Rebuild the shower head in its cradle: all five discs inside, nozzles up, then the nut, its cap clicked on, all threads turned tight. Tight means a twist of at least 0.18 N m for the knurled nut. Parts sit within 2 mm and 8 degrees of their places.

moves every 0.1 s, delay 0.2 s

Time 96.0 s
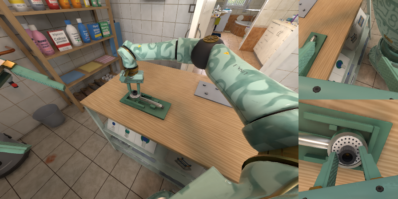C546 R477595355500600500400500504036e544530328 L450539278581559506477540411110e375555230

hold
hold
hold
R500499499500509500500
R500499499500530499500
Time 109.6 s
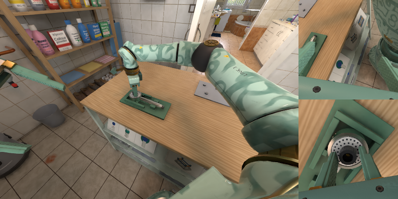C546 R477595355500600500461500592036e545533329 L450539278581559506477540411110e375555230

R500499499500491500500
hold
R500500500
R501500500500501500478
hold
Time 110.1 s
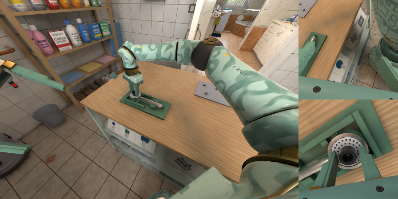C546 R477595355500600500430500572036e545532329 L450539278581559506477540411110e375555230

hold
R500499500
R500499500500508500500
R500499500500530500500
R500499500500549499500
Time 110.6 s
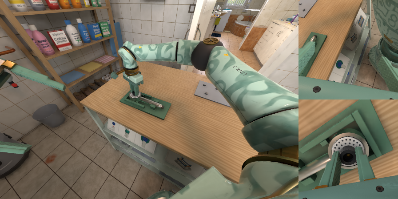C546 R477595355500600500431500572025e545532329 L450539278581559506477540411110e375555230

R501499500501556499500
R501499499501557499500
R501499499500557499500
R501499499500557498500e499509501
R501500500500557498500
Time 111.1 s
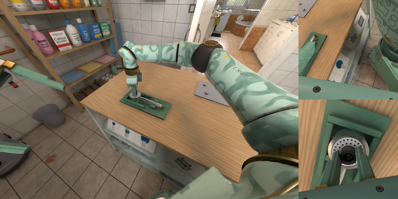C546 R477595355499600500504500600025e546534329 L450539278581559506477540411110e375555230

R501500500500557498500
R501500499500557498500
R501500499501557498500
R501500499500558498500
R501500499500558499500
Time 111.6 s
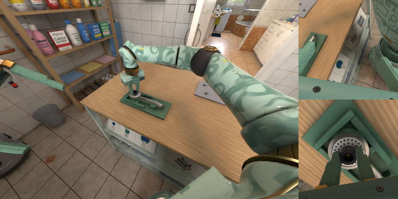C546 R477595355499600500588501548025e546538329 L450539278581559506477540411110e375555230

R500500499500557499500
R500501499500557498500
R500501499499557498500
R500501499499555499500
R500501499499548499500
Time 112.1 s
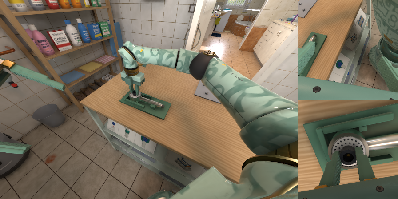C546 R477595355500600501585501448025e546541329 L450539278581559506477540411110e375555230

R500501499500537499500
R500501499500521500500
hold
hold
R500501499499501500511
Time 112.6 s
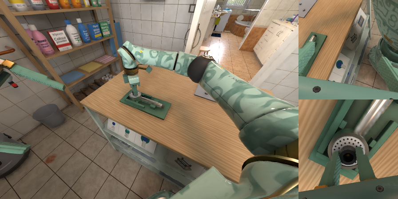C546 R477595355501600501530501405026e545544329 L450539278581559506477540411110e375555230

hold
R500500499
hold
hold
R500491500
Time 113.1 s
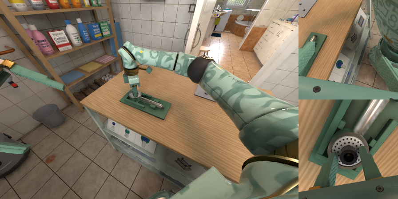C546 R477595355500600500529500404037e545544329 L450539278581559506477540411110e375555230

R501481500
R512474501502498500500
R528475503503495499500e526488502
R543481505504493499500
R551489506504492498500
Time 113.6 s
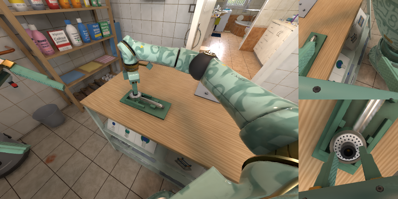C546 R479589355500600501530501404037e547540329 L450539278581559506477540411110e376555230

R556495506504491497500
R556498506504491497500
R556499506504491497500
R557499507504491497500
R556499507504491497500
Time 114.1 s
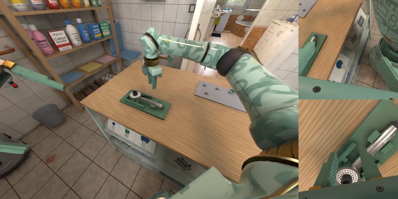C546 R505583359503600509543507410037e571537328 L450539278581559506477540411110e375555230

R556499506504492496500
R556500506504492496500
R557499506504491496500
R556499506504491496500
R555500506504492496500
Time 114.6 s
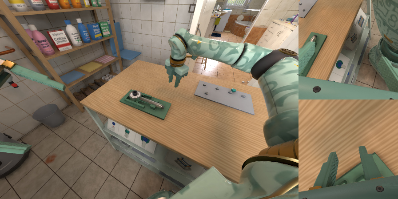C546 R534583363507598518557511419037e595536319 L450539278581559506477540411110e375555230

R556500506504492496500
R556499506504491496500
R556499506504491496500
R555499506504492495500
R555499506504492495500
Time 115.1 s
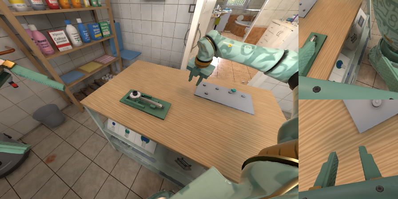C546 R563583366510596527570512430037e613538304 L450539278581559506477540411110e375555230

R556499506504492495500
R556499506504492495500
R556499506504492495500
R555500506504492495500
R556502506504492495500e511504479
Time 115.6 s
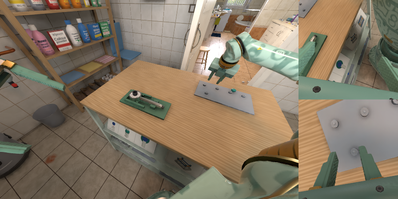C546 R593583370513593535581510443037e624539289 L450539278581559506477540411110e375555230

R555507506504492494500e508504481
R553512506504492494500e507505484
R547519505504493494500
R539526504504493494500
R525528503504494495500
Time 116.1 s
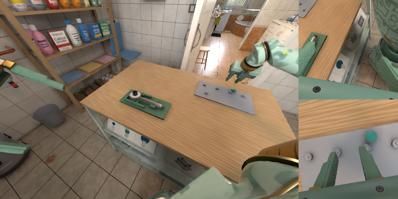C546 R619585374516589542589506455037e628541279 L450539278581559506477540411110e375555230

R512523501503495496500
R503514500
hold
R499501500
hold
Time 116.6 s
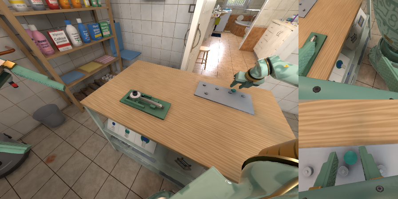C546 R633598375518585549594500465037e629542276 L450539278581559506477540411110e375555230

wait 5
R501500500
R501501500
R501506500
R501511500
R501510499
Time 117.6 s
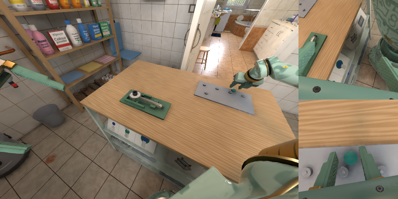C546 R633598376518585549594500465037e629542276 L450539278581559506477540411110e375555230

R500505499
R500501499
R500500500
hold
R500500500500500500475
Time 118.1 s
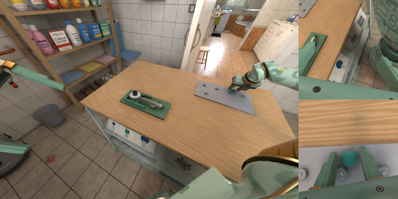C546 R634602376518585549594500465037e629542277 L450539278581559506477540411110e375555230

hold
hold
hold
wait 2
R500489499
R498478499500499500500
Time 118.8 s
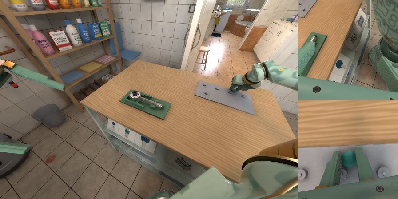C546 R634602376518585549594500465025e629542277 L450539278581559506477540411110e375555230

R490467499500496500500
R479462498500493500500e502501494
R466467497500490500500
R455475496500489500500
R448484496500488500500
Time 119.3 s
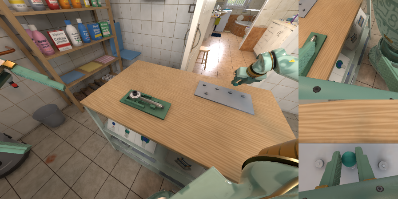C546 R628588375515585551596500471025e630542275 L450539278581559506477540411110e375555230

R445490495500488501500
R444495495499487501500
R443498494499487500500
R443500494500488500500
R444500494500488501500
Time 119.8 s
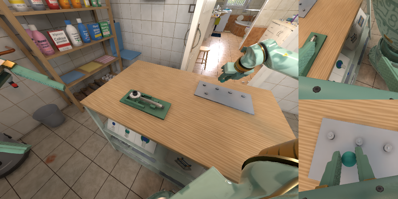C546 R600582372504585553600500493025e629540276 L450539278581559506477540411110e375555230

R444500494500487501500
R444500494500487501500
R444500494500488500500
R444499494500488500500
R445499494500488500500
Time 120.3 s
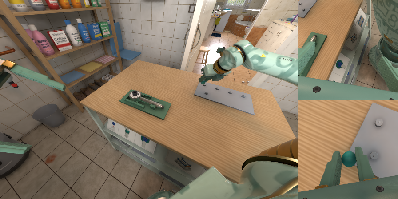C546 R570582369492585552599500515025e626539285 L450539278581559506477540411110e375555230

R445499493500488501500
R444500493500488501500e480494529
R444500494500487501500e476494529
R445498494500487500500
R445500493499488500500
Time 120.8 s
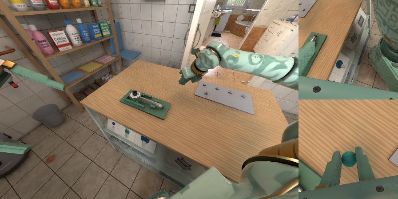C546 R541582365481585550593500536025e616539300 L450539278581559506477540411110e375555230

R444499493500488501500
R444499493500488501500
R445500493500488501500
R445500493500488500500
R445501493501487501500e460497520
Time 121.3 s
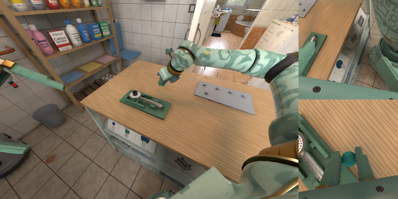C546 R512581362471585543583500556025e600537315 L450539278581559506477540411110e375555230

R446501493501487501500
R448503493500488501500
R453507493500489500500
R465509495500490501500
R479510496500493501500
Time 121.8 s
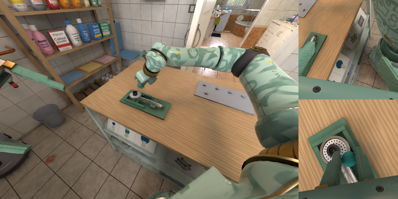C546 R483583358462585536569500573025e579537326 L450539278581559506477540411110e375555230

R491506498500496501500
hold
hold
R501500500
hold
hold
